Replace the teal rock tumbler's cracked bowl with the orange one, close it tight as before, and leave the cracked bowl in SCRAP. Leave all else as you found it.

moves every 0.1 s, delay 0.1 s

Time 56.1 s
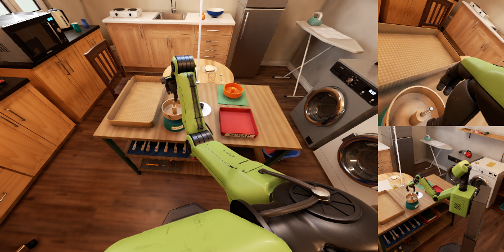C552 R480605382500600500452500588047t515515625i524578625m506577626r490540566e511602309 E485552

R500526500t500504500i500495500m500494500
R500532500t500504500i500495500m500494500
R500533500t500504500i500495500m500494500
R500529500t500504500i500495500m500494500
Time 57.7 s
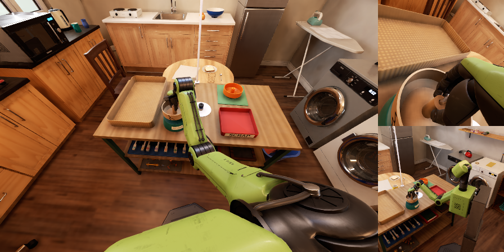C552 R480624382500600500452500588018t515528624i524562625m507561626r490540563e513611302 E485552

R500478499
R500469499t502519495i498492498m499490496r500500497
R499466499t501516495i498493498m499491496
R499465500t502518495i498492498m499489496r500501497
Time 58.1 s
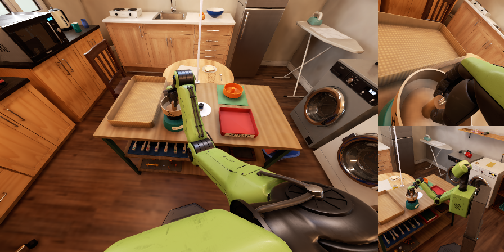C552 R480615382500600500452500588018t515529624i524562625m507561626r490540559e513608305 E485552

R500465500t501516495i499493497m499490496
R501464500
R505464499500502500500t501517495i499492498r500501499
R523475499500508500500t501519494i499491497m500489495
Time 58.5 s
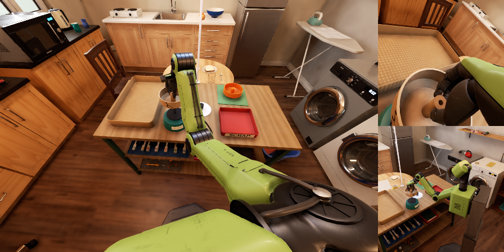C552 R480600382500600500452500588018t516529624i524562625m506561626r490541557e511600310 E485552

R542489498500514500500t501522493i498490497m499488495r500501499
R552499498500517500500t501523492m499488494r500501499
R554503498500518500500
R552507499500518500500
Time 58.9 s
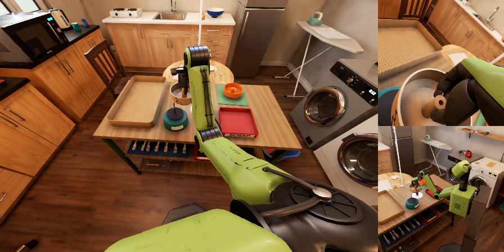C552 R498596382499600500471500596017t515529624i523562625m506560626r490543556e519601313 E485552

R550511498499518499500
R549514498499519500500
R548515499500519500500
R546516499500518500500
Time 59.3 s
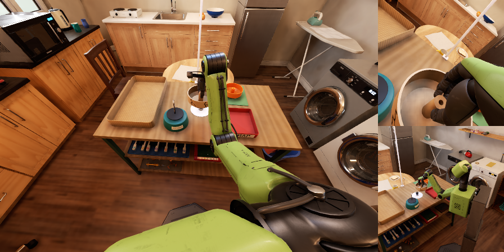C552 R519601381499600500499500600017t515529624i523562625m506560626r490543556e534606312 E485552

R545516498500518499500
R544516498500518499500
R544515498500519500500
R543515499500519500500
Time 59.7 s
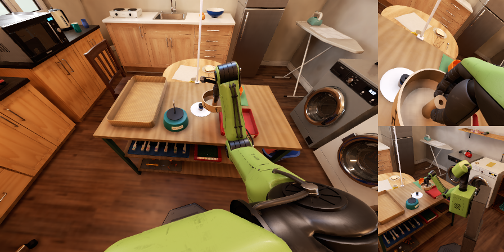C552 R538608380500600500526500596017t515529624i523562625m506561625r490543556e549610308 E485552

R543515498500518500500
R542515498500518499500
R542514498500519500500
R541514498500519500500
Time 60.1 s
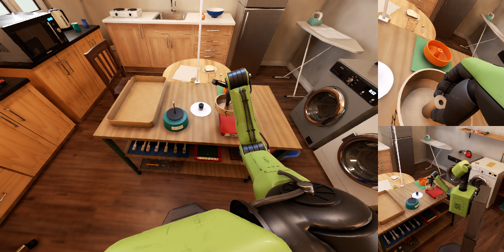C552 R557615380500600500552500585017t515529624i523562625m506561625r490543556e562611304 E485552

R541515498500518500500
R538521498500516499500
R534526498500514499500
R522527498500509500500
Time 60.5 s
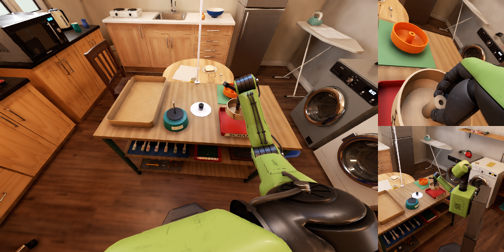C552 R573623379500600500572500569017t515529624i523562625m506561625r490543556e572610300 E485552

R509523499500503500500
R502513499t500522492i499489496m500488495
hold
hold
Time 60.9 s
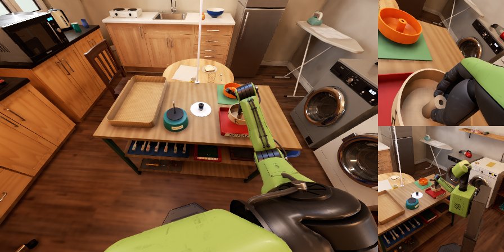C552 R577631379500600500576500565017t515529624i524562625m506561626r490543556e575612296 E485552

hold
hold
hold
R499498501
hold
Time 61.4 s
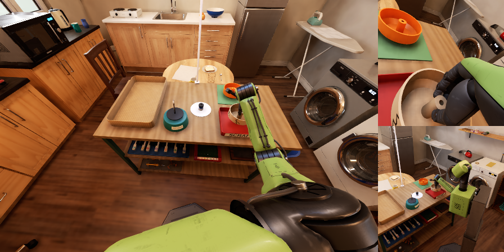C552 R577631379500600500576500565017t514529624i524561625m506561626r490543556e575612296 E485552

Rt503522493
hold
hold
R500508500500499500500
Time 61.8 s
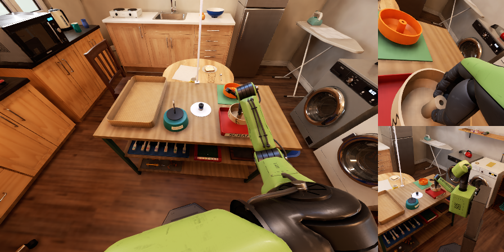C552 R577631379500600500576500565017t514529624i524561625m506561626r490543556e575612296 E485552

R500518500500498500500
R499525500500497500500
R499526500500497500500
R499519499500497500500
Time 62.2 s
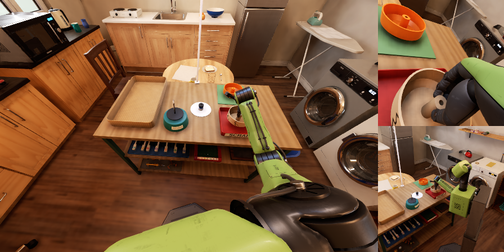C552 R577638379500600500574500567017t514529624i524561625m506561626r490543556e575614294 E485552

R500512499
R500505500501499500500
hold
hold
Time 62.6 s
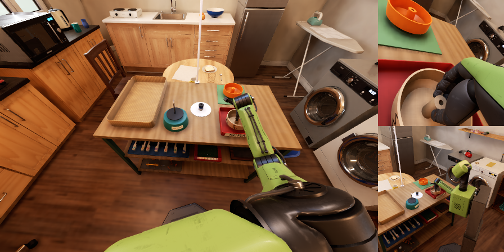C552 R577644379500600500572500570017t514529624i524561625m506561626r490543556e575616292 E485552

Rt502517495i498492498m500491496
R500497500t501506499i499497499m500497499
R500488500500502500500t500499500i500501500m500501500
R500477501500503500500t500498500i500502500m500502500
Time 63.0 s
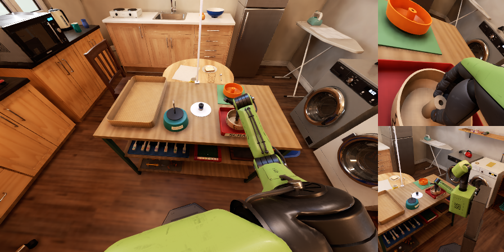C552 R577644379500600500572500570018t515528624i524561625m506561626r490543556e575616292 E485552

R505468508500504500500t500497500i500503500m500503500
R513465516500505500500t500497500i500504500m500504500
R524477528t500490499i500512500m500514499r500498504
R532491537t500487500i500516500m500517499r500497506
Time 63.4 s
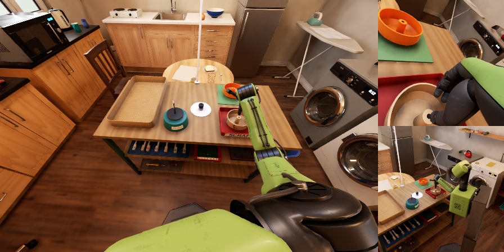C552 R580631383500600500576500565024t514525624i524565625m506564626r490543556e575610298 E485552

R534499539500498500500r500497507
R533500537500496500500r500499506
R527500530500495500500
R519500521501496500500r500501503
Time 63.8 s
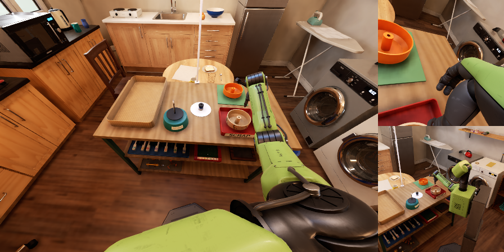C552 R594629399499600499575501566053t514513624i524580625m506581625r490539563e574598310 E485552

R510501511
R503501503501499499500
hold
hold
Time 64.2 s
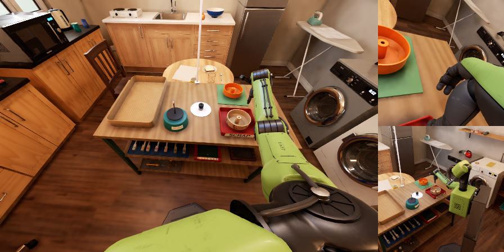C552 R599629405499600500572501569054t514512624i524581625m506581625r490540566e573592315 E485552

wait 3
R500500500
hold
R500500500
hold
hold
B503500501
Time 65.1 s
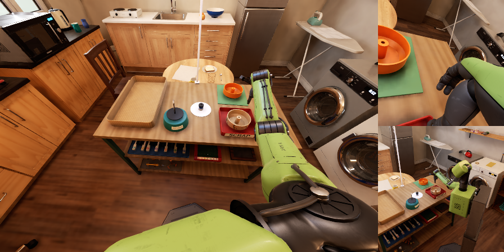C552 R599629405500600500572500569054t514512624i524581625m506581625r490540566e573593314 E485552

B513500501
B528500500
B542500500
B552500500
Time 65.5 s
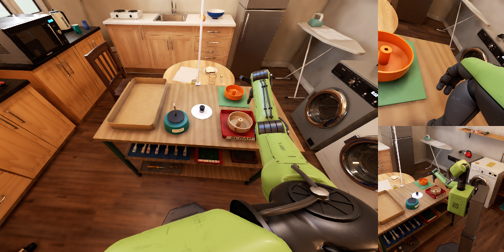C552 R599629405500600501572500569054t514512624i524581625m506581625r490540566e573593315 E485552

B558500500
B560500500
B559500500
B553500500
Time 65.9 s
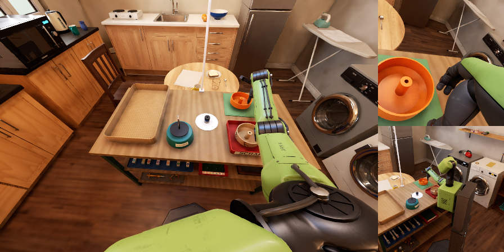C552 R599629405500600500572500569054t514512624i524581625m506581625r490540566e574593311 E485552

B543500499
B531500500
B517500500
hold
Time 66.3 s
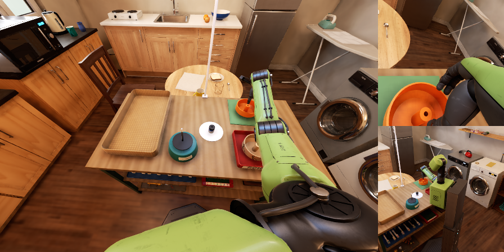C552 R599630404500600500572500569054t514512624i524581625m506581625r490540566e573593312 E485552

hold
hold
hold
hold
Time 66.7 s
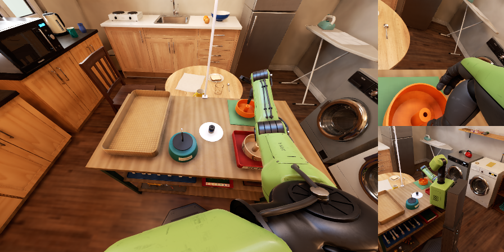C552 R599629405500600500572500569054t514512624i524581625m506581625r490540566e573593315 E485552

hold
hold
R498508498t501505500i499496500m500496500
R497517497i499495500m500495500
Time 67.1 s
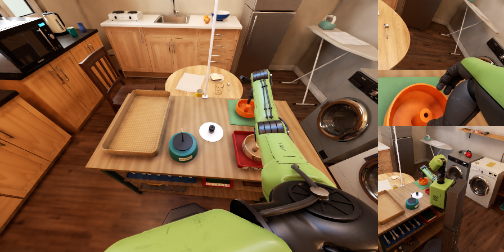C552 R599630405500600500572500569054t514512624i524581625m506581625r490540566e573593315 E485552

R497525497500499500500t500505500m500495500
R498527498500498500500t500504500i500496500m500495500
R499524499t500504500i500496500m500495500
R499516500500499500500t500504500i500496500m500495500
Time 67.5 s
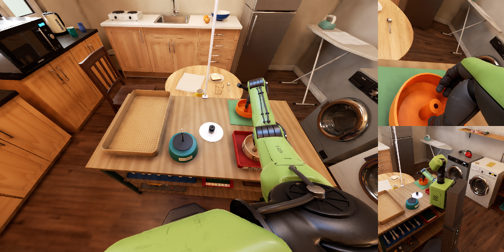C552 R598640403500600500571500571042t515518624i523575625m506575625r490540566e572597312 E485552

R499508500t500504500i500496500m500495500
Rt500504500i500496500m500495500
Rt500505500i500496500m500495500
Rt500505500i500496500m500495500
